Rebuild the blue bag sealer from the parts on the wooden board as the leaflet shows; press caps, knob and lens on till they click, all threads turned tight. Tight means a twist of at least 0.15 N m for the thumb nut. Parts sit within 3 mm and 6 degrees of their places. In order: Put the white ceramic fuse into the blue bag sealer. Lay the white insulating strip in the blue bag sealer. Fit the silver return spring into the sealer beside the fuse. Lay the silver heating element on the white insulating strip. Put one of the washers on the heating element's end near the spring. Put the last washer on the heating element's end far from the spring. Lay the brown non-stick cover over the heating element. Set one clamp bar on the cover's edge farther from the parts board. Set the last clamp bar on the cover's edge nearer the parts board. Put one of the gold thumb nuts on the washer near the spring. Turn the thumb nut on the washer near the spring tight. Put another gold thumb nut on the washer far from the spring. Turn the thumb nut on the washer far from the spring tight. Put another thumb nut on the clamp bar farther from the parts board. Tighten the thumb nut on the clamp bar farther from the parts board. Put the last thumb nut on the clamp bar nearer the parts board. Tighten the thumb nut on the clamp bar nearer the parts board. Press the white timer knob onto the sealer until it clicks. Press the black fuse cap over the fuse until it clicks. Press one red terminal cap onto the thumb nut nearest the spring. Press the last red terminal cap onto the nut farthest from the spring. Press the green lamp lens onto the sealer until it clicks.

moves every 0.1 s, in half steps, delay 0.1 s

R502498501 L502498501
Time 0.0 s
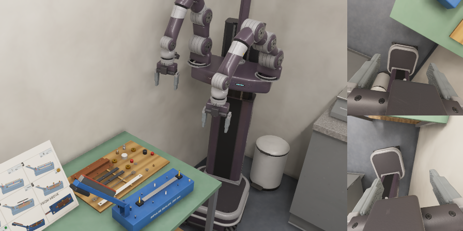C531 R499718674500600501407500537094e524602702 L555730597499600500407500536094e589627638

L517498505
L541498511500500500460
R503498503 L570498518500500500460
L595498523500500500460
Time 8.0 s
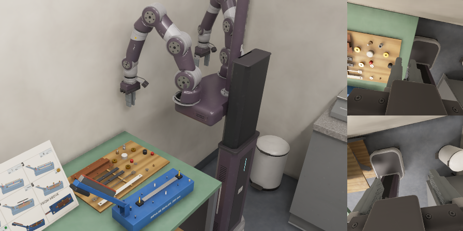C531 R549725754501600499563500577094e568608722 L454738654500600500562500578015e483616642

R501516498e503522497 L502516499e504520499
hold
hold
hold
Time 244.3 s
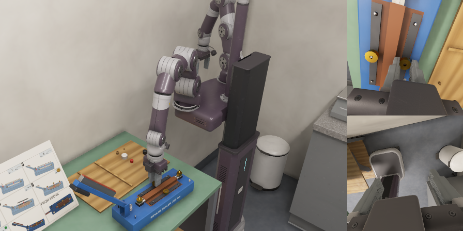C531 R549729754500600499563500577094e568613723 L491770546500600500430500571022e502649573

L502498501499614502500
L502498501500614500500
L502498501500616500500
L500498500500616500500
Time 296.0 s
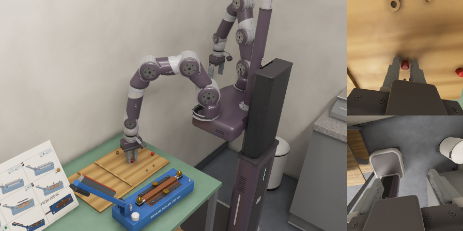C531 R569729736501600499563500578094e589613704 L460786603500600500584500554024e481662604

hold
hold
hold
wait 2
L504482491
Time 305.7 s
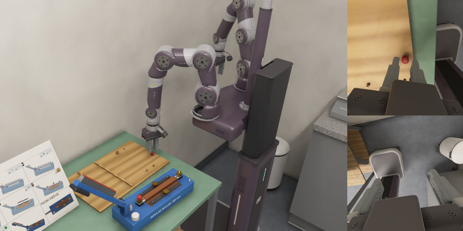C531 R569729736500600499563500578094e589613704 L484782619500600500584500554024e497656616

Re502504499 L502518501e504520501
hold
hold
hold
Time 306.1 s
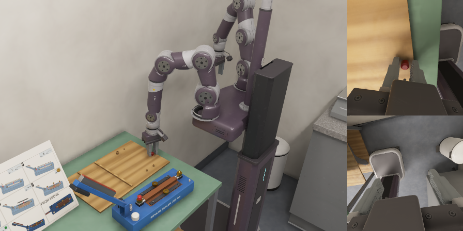C531 R570729736500600499563500578094e589613704 L484786619500600500584500554024e498660616

L501498498500500500476
hold
hold
hold
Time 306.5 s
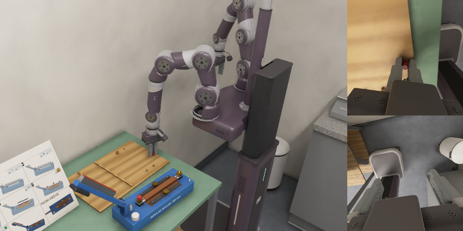C531 R570729736500600499563500578094e589613704 L484786619500600500584500554015e498660616

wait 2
L498482493
L492468483
L480470460
L467482436
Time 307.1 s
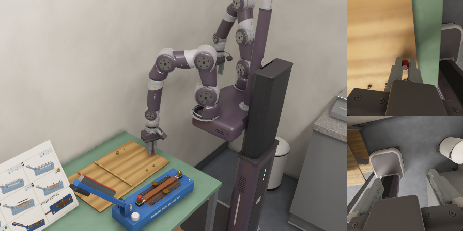C531 R570729736500600499563500578094e589613704 L483782617500600500584500554015e499657615

L455490418
L452494413
L461494426
L472494447
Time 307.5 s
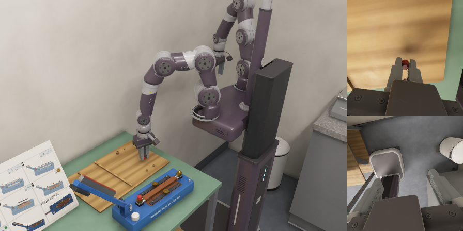C531 R569729736500600499563500578094e589613704 L473780601500600501584499554015e496656604

L487496472
hold
hold
hold
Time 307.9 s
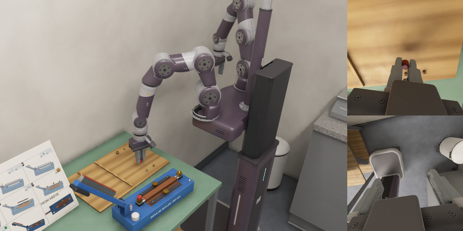C531 R570729736500600499563500578094e589613704 L471779596500600500584500554015e495656599

B501500500
B509501500
B524502501
B540502502
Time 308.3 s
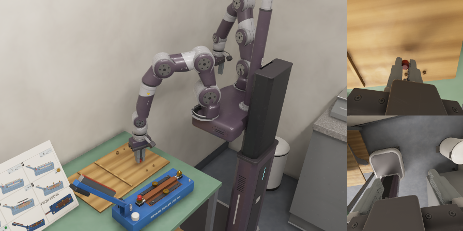C531 R569729737500600500563500578094e588613705 L470779596500600500584500554015e494656600

B549503502
B550503501
B544503501
B529502501
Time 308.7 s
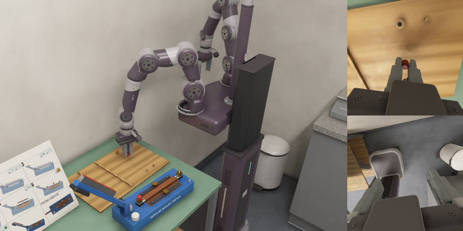C531 R548729751501600499562500578094e569613718 L450780610501600499584500555015e475656613

hold
hold
hold
hold
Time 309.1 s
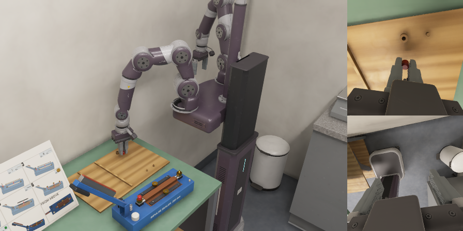C531 R547729751500600500562500578094e567613719 L449779610500600500584500555015e473656614

hold
hold
hold
hold
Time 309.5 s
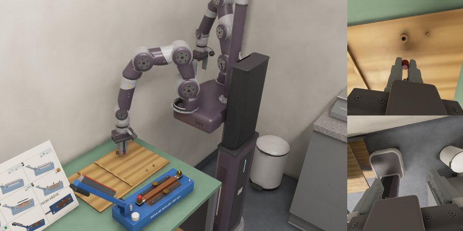C531 R546729752501600499562500578094e566613719 L449779610500600500584500555015e473656614

L507496496
L519492484
L533488469
L552480450
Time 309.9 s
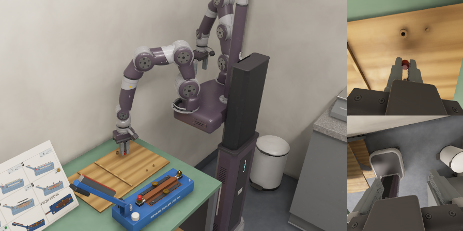C531 R547729751500600499562500578094e566613719 L451778608500600500584500555015e474656613

L568474437
L576470429
L576472429
L576472429501502498500
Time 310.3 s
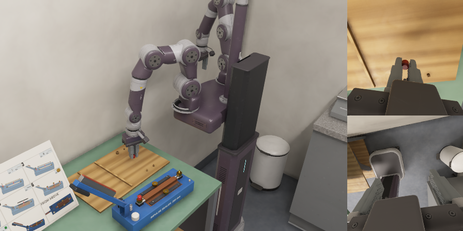C531 R547729751500600499562500578094e566613719 L467773593499600500584501555015e485648602

L577472427
L578472429e563478465
L580472430e559476470
Re498496501 L583470435e555474465
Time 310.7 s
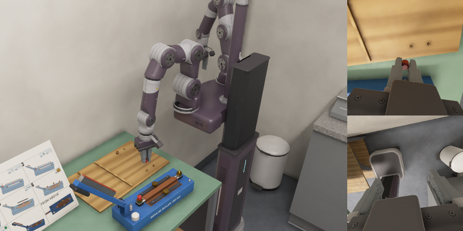C531 R547729751501600499562500578094e566613719 L481768580499600501584500554015e494644596

Re500498500 L586470440e552474466
Re501502496 L592474448e556474467
L595474454e561476479
L592474464e560480491
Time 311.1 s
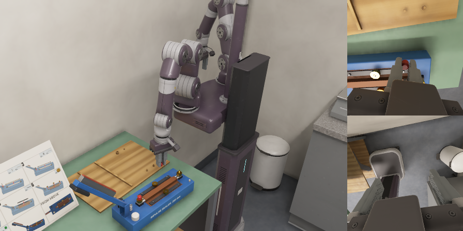C531 R547729751500600500562500578094e566613719 L501761567499600500584501554015e509638588

Re498498501 L586476473e553482495
Re501500498 L569482483e539486492
Re501502496 L548488490e528488489
L526494494
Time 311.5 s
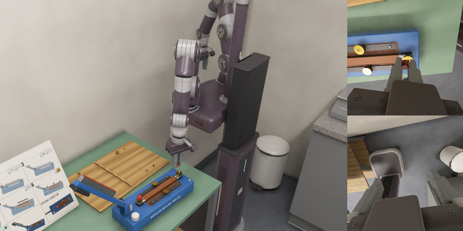C531 R547729751500600499562500578094e566613719 L516758563500600500584500554015e518634587

L509498498500500500500
hold
hold
L501512498
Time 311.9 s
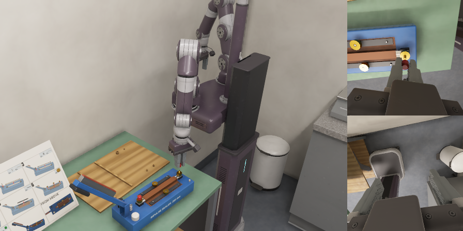C531 R547729751500600500562500578094e566613719 L517757563500600500584500554015e519634586

L501522496
L501524498
L500518500
L500510500
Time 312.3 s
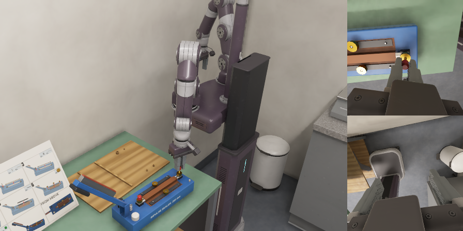C531 R547729751500600499562500578094e566613719 L517762562500600500584500554015e519637583

L500506500
L500506500
L500506500
hold
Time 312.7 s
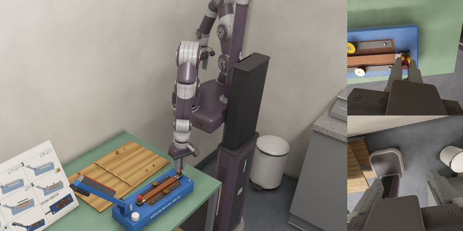C531 R547729751500600499562500578094e566613719 L517763562500600500584500554015e518639582

L500502500
hold
hold
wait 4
L498500501
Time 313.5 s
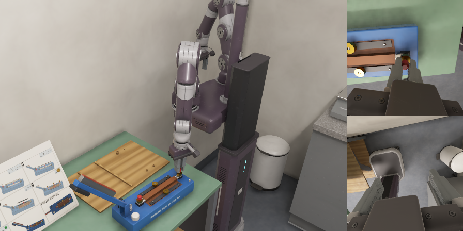C531 R547729751500600500562500578094e566613719 L517764562500600500584500554015e518639581

hold
hold
L499506502
L499514502
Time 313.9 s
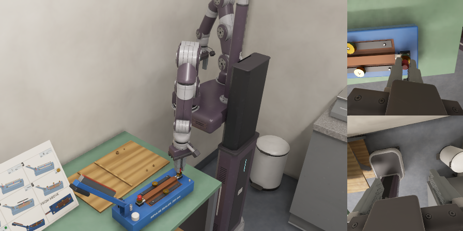C531 R547729751500600499562500578094e566613719 L517764562500600500584500554015e518639581

L500516500
L498514499
L498516499
hold
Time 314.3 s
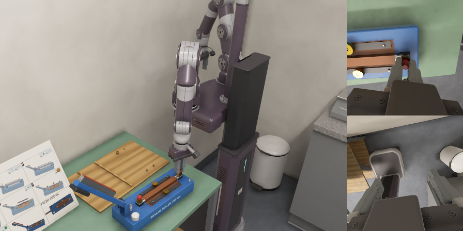C531 R547729752500600499562500578094e566613720 L517765562500600500584500554015e518640580

hold
L498504501
L499496502
L499494502
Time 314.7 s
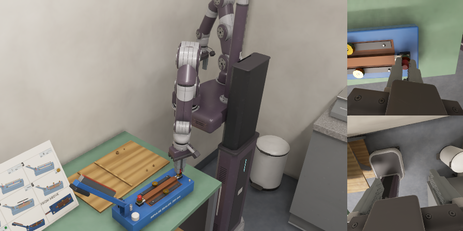C531 R547729751500600499562500578094e566613720 L517765563500600500584500554015e518640580

hold
hold
hold
L499494502
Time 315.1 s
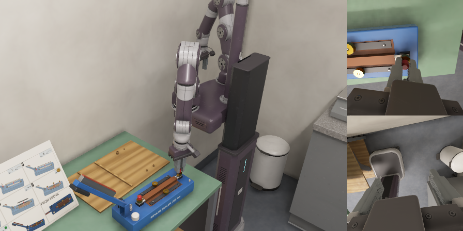C531 R547729751500600500562500578094e566613719 L517765563500600500584500554015e518640581

L499490502
L499498502
L499510502500500500510
L499510502500500500507
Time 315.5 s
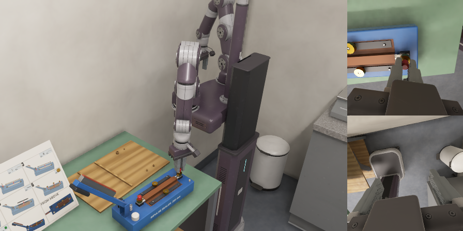C531 R547729751500600500562500578094e566613719 L517764563500600500584500554018e518639581

L498502499
L498486499
L500474500
L500480500
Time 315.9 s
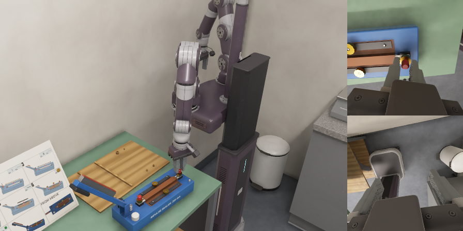C531 R547729751500600500562500578094e566613719 L517763563500600500584500554022e518639581

L499492502
hold
L500500500500500500478
hold
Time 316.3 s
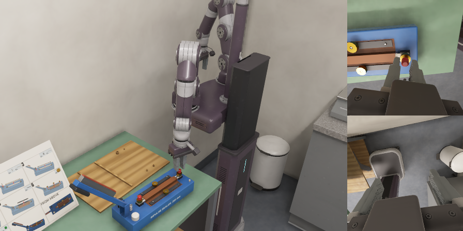C531 R547729751500600499562500578094e566613719 L517762563500600500584500554022e518637583

hold
hold
hold
L500506500
L500512500
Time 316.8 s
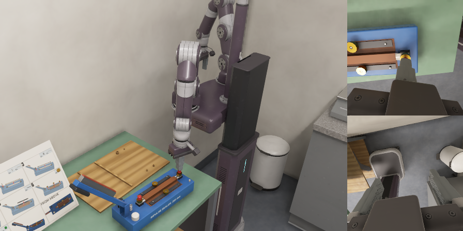C531 R547729751500600499562500578094e566613719 L517762563500600500584500554000e518637583

L500516500
L500520500
L499522502
hold
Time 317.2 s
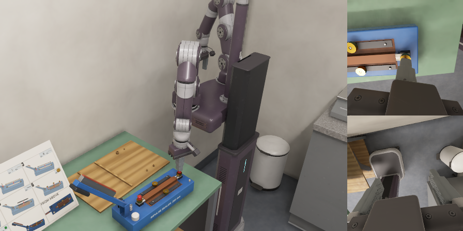C531 R547729752500600499562500578094e566613720 L517763563500600499584501554000e518638582

hold
L500504500
L500492500
L500490500
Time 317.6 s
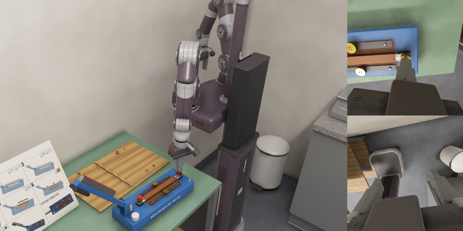C531 R547729751500600499562500578094e566613720 L517763563500600500584500554000e518638582

L501492502500500500522
hold
hold
hold
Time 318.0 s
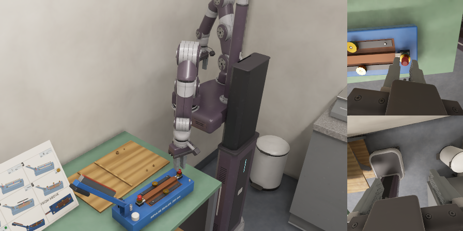C531 R547729751500600500562500578094e566613719 L517762563500600500584500554022e519637583

L498500499
L500508500
L500514500
L500516500
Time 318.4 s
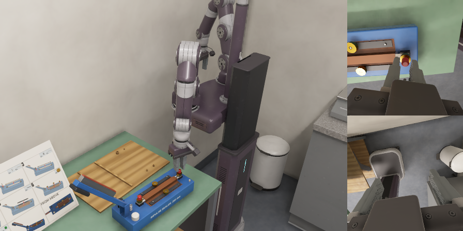C531 R547729751500600499562500578094e566613719 L517763563500600500584500554022e518638582

L500514500
hold
L500502500
hold
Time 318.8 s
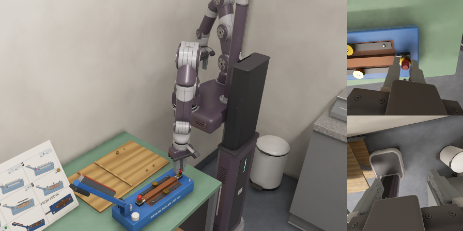C531 R547729751500600500562500578094e566613719 L517765562500600500584500554022e518640580

L500500500500500500478
hold
hold
hold
hold
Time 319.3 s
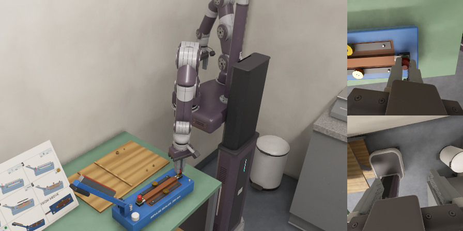C531 R547729751500600499562500578094e566613719 L517765563500600500584500554015e518640580

hold
L498496499
L498494501
hold
hold
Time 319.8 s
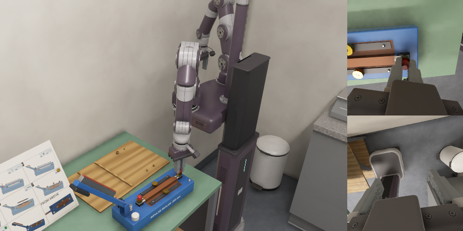C531 R547729751500600500562500578094e566613719 L517765563500600500584500554015e518640580

hold
L498494501500500500510
L498494501500500500507
L499496502
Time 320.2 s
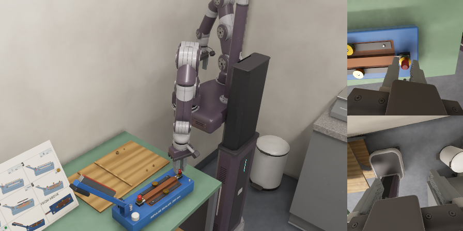C531 R547729751500600500562500578094e566613719 L517765563500600500584500554025e518640580

hold
L498490499
L492472498500502500500
L473466493498508499500
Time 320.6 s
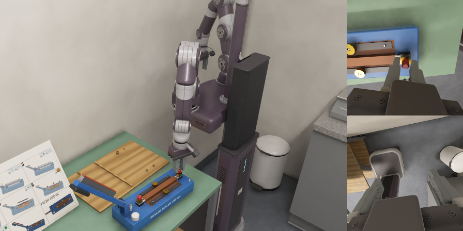C531 R547729751500600500562500578094e566613719 L516763563500600500584500554022e518639581

L444474485498518499500
L417486478499526498503
L403498477497528497500
L394508479494530498500
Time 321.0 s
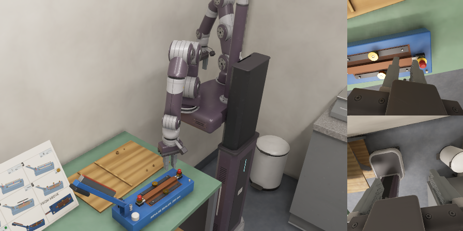C531 R547729751500600499562500578094e566613719 L501759559502600498592499540025e508637584

L392516484494530500500
L392518486492532500500
L392518486492532500500
L392518486492532500500
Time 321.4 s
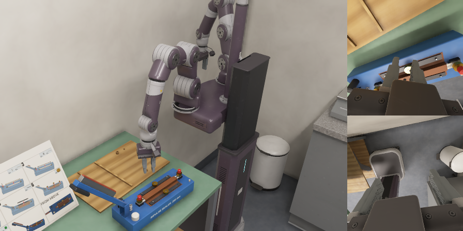C531 R547729751500600499562500578094e566613719 L478762555502600492598499518025e494642584

L390520486491532502500
L390520486491532502500
L392518486491530502500
L390520486491532504500
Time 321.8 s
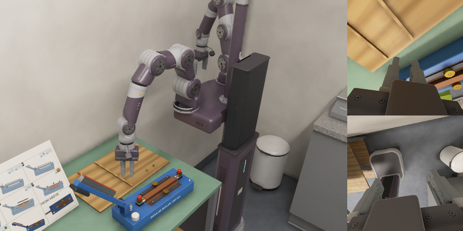C531 R547729751500600499562500578094e566613719 L458766552501599487600499499025e484647584

L390520486491532504500
L390522486491532504500
L392522486491532504500
L392520484492532506500
